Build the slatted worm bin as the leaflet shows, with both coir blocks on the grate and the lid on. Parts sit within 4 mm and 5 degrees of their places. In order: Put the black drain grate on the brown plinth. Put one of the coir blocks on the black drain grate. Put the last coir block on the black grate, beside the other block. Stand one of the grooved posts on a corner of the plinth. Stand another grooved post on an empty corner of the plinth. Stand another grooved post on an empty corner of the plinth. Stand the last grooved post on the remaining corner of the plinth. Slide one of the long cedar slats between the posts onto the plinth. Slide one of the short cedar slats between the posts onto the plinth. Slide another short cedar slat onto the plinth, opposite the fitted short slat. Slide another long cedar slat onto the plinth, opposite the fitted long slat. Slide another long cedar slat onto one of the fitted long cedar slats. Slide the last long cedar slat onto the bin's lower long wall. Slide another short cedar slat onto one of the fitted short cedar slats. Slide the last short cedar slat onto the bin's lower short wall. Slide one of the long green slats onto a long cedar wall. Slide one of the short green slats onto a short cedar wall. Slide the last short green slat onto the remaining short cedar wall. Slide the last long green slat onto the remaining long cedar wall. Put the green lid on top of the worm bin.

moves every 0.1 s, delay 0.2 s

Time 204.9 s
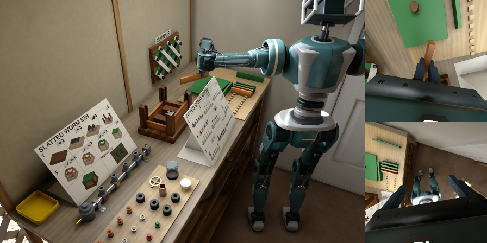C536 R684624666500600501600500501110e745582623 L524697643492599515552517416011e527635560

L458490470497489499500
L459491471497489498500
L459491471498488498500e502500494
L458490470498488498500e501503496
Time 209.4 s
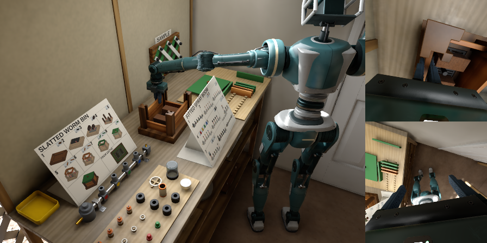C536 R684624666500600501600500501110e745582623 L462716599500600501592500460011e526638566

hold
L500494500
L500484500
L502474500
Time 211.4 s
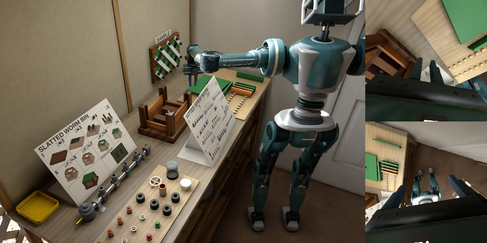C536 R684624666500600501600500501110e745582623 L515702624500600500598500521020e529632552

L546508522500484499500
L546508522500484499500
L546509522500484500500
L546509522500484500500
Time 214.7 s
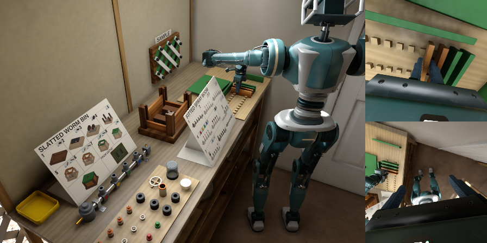C536 R684624666500600501600500501110e745582623 L588734659501600499547500588020e535655612

L500500500500500500480
hold
hold
hold
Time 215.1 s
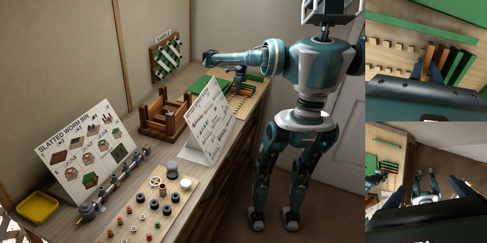C536 R684624666500600501600500501110e745582623 L588735659501600499547500588016e535656612

hold
hold
L500490500
L499479500
L496471499
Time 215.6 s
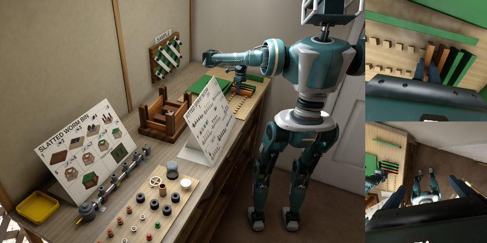C536 R684624666500600501600500501110e745582623 L588734659501600499547500588011e535656612

L491469498
L480473496
L468480494
L459483491500499500500
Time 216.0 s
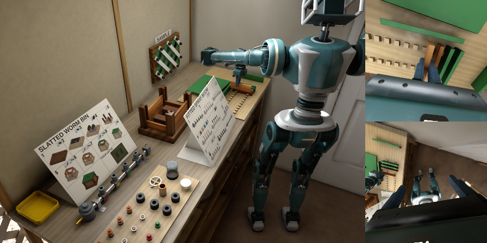C536 R684624666500600501600500501110e745582623 L585722659501600500547500588011e533651609

L454485488
L452486487
L452486486
L453486484499499500500
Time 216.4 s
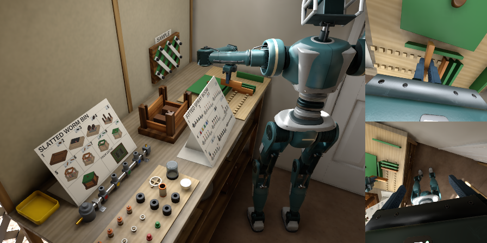C536 R684624666500600501600500501110e745582623 L567714654501600500547500588011e527645595

L453486483
L454486481500499500500
L455485480e500491467
L456485478e502495467
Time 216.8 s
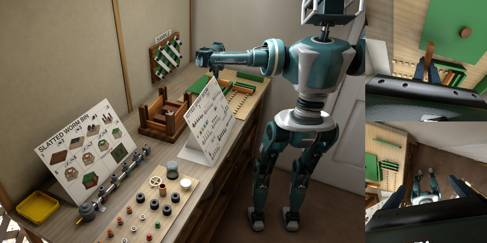C536 R684624666500600501600500501110e745582623 L546708647501600499546500589011e525639578

L457485477e504494471
L456485475500499501500e505492472
L458485474e505495476
L459484473500499500500
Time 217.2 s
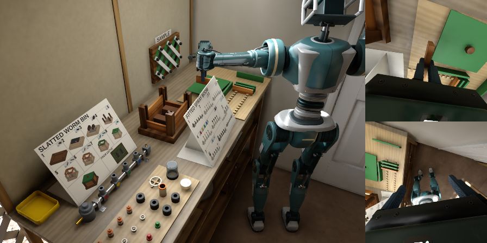C536 R684624666500600501600500501110e745582623 L527702637501600500545499589011e526635564

L460485471
L461485469
L462485469500499500500
L464486467
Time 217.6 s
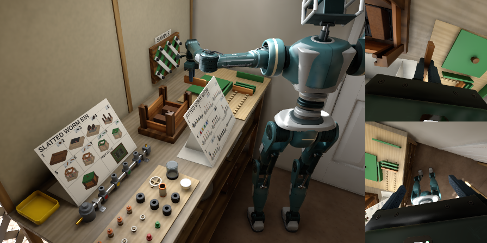C536 R684624666500600501600500501110e745582623 L509695625501600500544499590011e529633553

L464487465
L465489464500499501500e506501486
L466492462
L468494461
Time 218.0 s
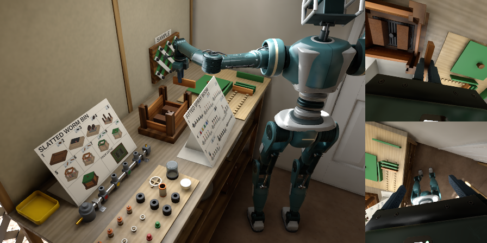C536 R684624666500600501600500501110e745582623 L493689610501600501544499590011e532631546

L469494460
L470494459499499500500
L471495457e503500495
L472495456e502503496
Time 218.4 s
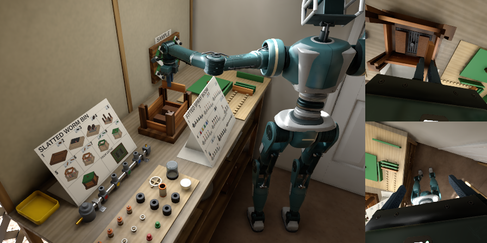C536 R684624666500600501600500501110e745582623 L479686592501600501543499590011e534631541

L474495456
L475494456500499501500
L477495457
L481499462
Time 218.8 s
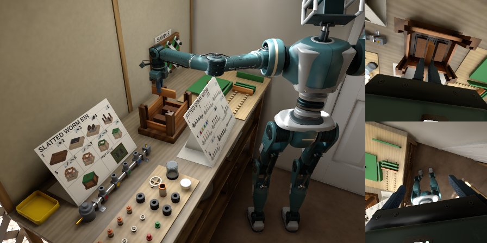C536 R684624666500600501600500501110e745582623 L467684573501600501542499591011e535631540

L486503470
L492506483
L496508493
L499509498
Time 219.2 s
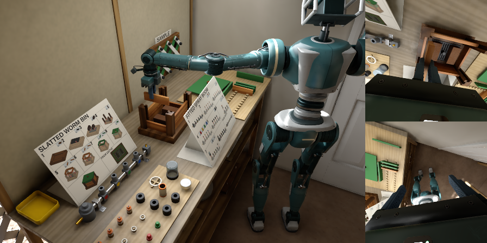C536 R684624666500600501600500501110e745582623 L460684558500600501541499591011e534631542

L500509499
L500509500
L500508500
L500505501
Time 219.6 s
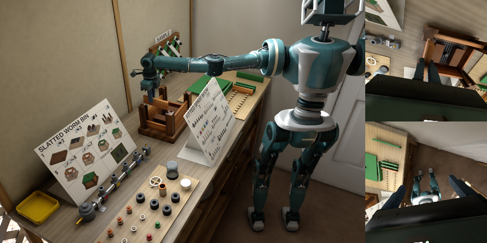C536 R684624666500600501600500501110e745582623 L459688557500600501541499591011e533633542

L500503500
hold
hold
hold
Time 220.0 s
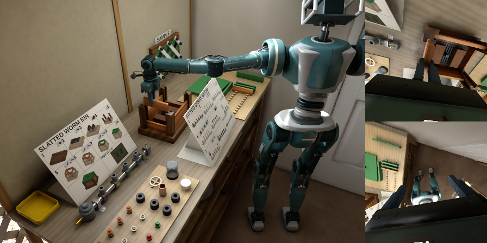C536 R684624666500600501600500501110e745582623 L459690557500600501541499591011e533634542

L499503500499500497500
L499506500498500495500
L499508501498500497500
L500508500
L501508499
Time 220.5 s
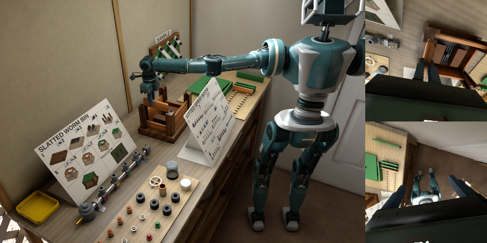C536 R684624666500600501600500501110e745582623 L459691557504600500541499591011e531634546

L501511499
L499516500
L499522501
Re500500500 L500528501e499516502
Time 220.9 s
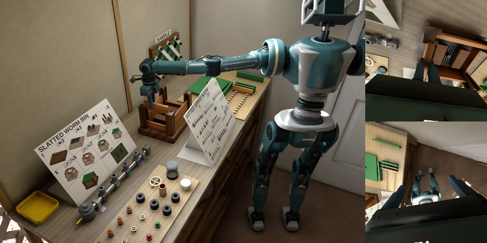C536 R684624666500600501600500501110e745582623 L459695556504600499541499591011e531636547

L500531500
L500527500
L500522500
L500515500
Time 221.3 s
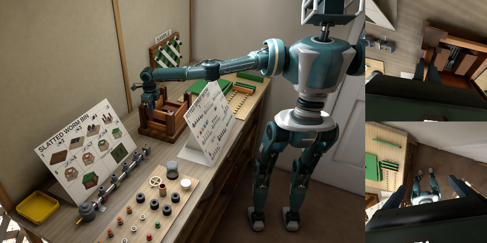C536 R684624666500600501600500501110e745582623 L459707557504600499541499591011e531642548

L500509500
L500505500
L500503500
L500501500
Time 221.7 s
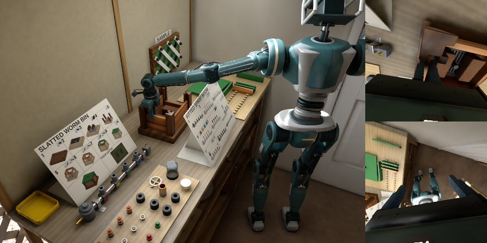C536 R684624666500600501600500501110e745582623 L459715557504600499541499591011e530646550

hold
hold
L500500500500499500510
L500500500500500500509
L500500500500500500500
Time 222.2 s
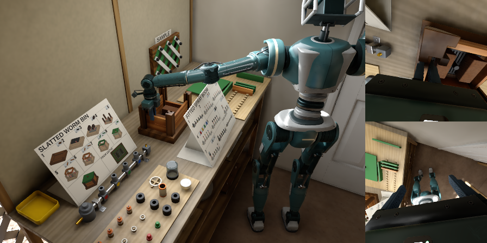C536 R684624666500600501600500501110e745582623 L459715557504600499541499591011e530646550

hold
L500495500
L500485500
L502479502
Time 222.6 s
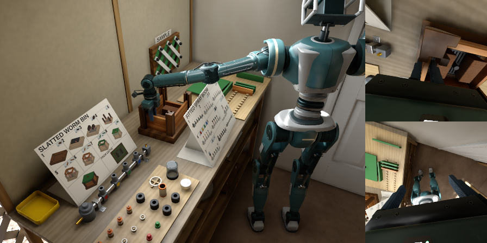C536 R684624666500600501600500501110e745582623 L459715557504600499541499591020e530646550

L504478504500501500500
L510481511
L519484522
L527487530e513492476
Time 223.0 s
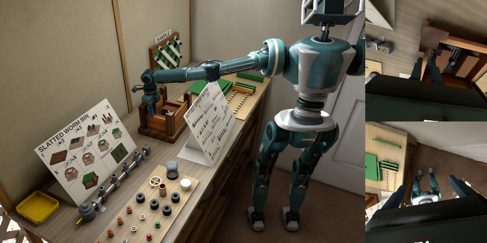C536 R684624666500600501600500501110e745582623 L460707558504600499541499591020e531641547

L532489534
L534490536501501500500
L534491535
L535491535
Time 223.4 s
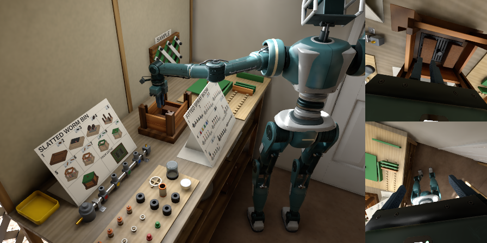C536 R684624666500600501600500501110e745582623 L471701570504600498542500591020e536637538

L535491535e503497496
L535492535e500500500
L535495535501501500500e500500500
L536497534e498499503
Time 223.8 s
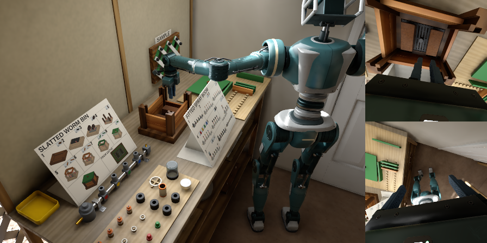C536 R684624666500600501600500501110e745582623 L486697585503600499543500590020e538634534

L536499534e495499508
L537502534e494502509
L537504533500501500500
L537507532
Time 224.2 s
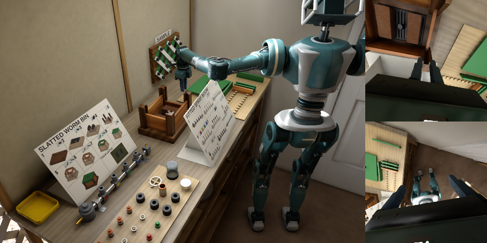C536 R684624666500600501600500501110e745582623 L502695600503600499543500590020e537634536

L538509532
L538510531
L539510532501501500500e489506525
L539510531
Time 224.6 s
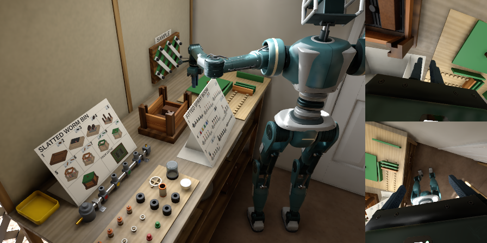C536 R684624666500600501600500501110e745582623 L518698614502600499544500590020e533634542

L539509530
L539510529
L539510530500501500500
L541510530
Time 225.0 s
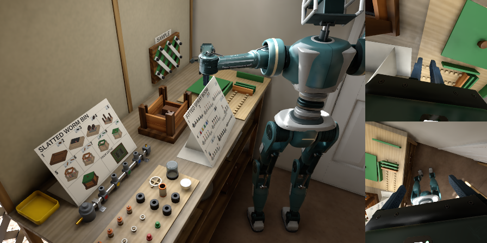C536 R684624666500600501600500501110e745582623 L535702628502600499545500589020e528636554

L541509529
L541509528501501500500
L541510527
L541510527
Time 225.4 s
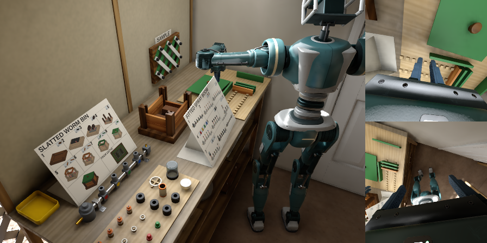C536 R684624666500600501600500501110e745582623 L552707641502600499545500589020e525638572

L542510527
L542509526501501501500
L542509526
L540510524e517507544
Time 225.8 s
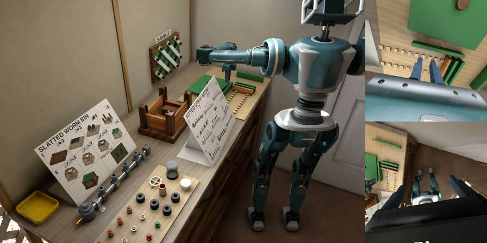C536 R684624666500600501600500501110e745582623 L570711653502600499546500589020e527642593

L536512521e518508538
L526512515e515508527
L515513508
L506511504
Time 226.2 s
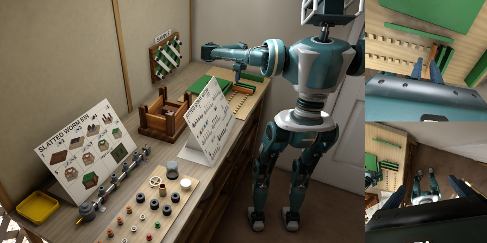C536 R684624666500600501600500501110e745582623 L588716663501600499547500588020e534647613

L502510501
L501510500
L500509500
L499507500
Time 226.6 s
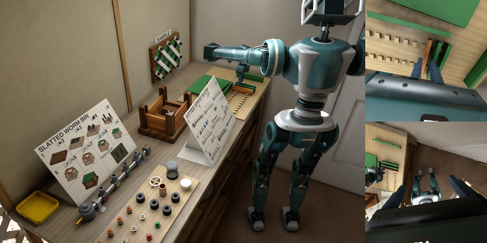C536 R684624666500600501600500501110e745582623 L592721666501600499547500588020e537649617

L499504500
L500502500
hold
hold
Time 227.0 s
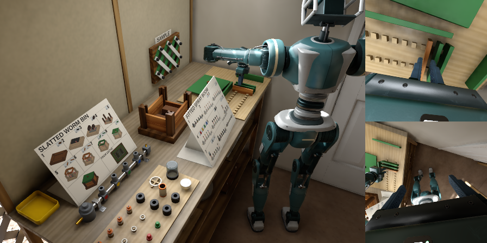C536 R684624666500600501600500501110e745582623 L592724666501600500547500588020e537650617

hold
L500504500
L500508500
L500514499
L500517500
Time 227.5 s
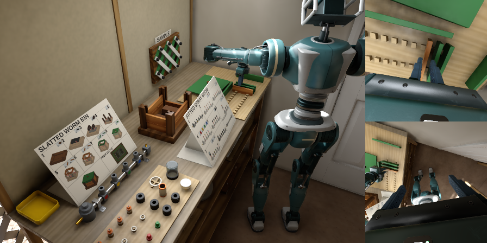C536 R684624666500600501600500501110e745582623 L592725666501600500547500588020e537650618

L500517500
L500515500
L501511500
L500506500
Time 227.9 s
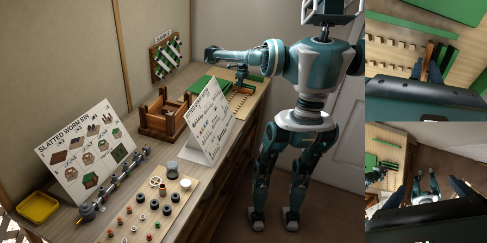C536 R684624666500600501600500501110e745582623 L592731666501600500547500588020e538653618

hold
hold
L500500500500501500480
hold
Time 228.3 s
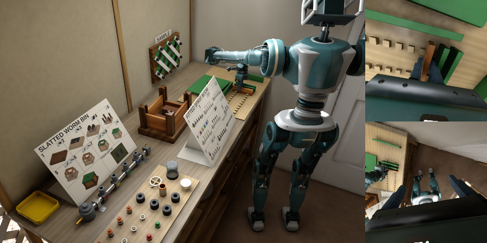C536 R684624666500600501600500501110e745582623 L592735666501600500547500588020e539654619

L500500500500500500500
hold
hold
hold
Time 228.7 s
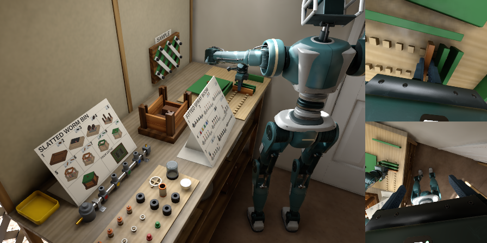C536 R684624666500600501600500501110e745582623 L592735666501600500547500588011e539654619

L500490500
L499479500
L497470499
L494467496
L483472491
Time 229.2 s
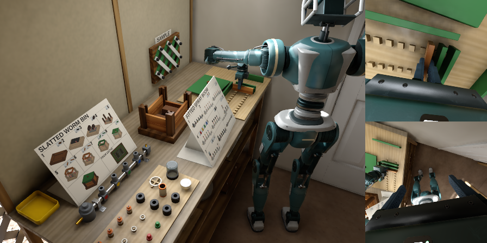C536 R684624666500600501600500501110e745582623 L592730666501600500547500588011e538653618

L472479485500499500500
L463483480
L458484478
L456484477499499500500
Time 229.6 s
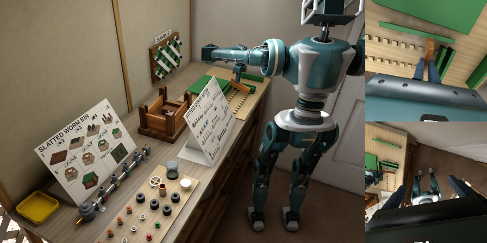C536 R684624666500600501600500501110e745582623 L585718662501600500547499588011e532647609

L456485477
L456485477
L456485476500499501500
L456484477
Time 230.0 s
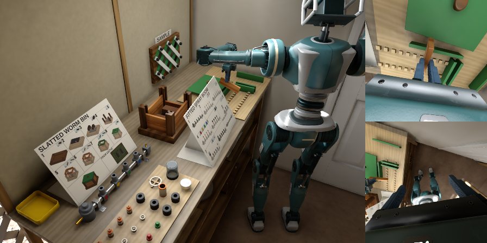C536 R684624666500600501600500501110e745582623 L566711652501600500546499589011e526642589

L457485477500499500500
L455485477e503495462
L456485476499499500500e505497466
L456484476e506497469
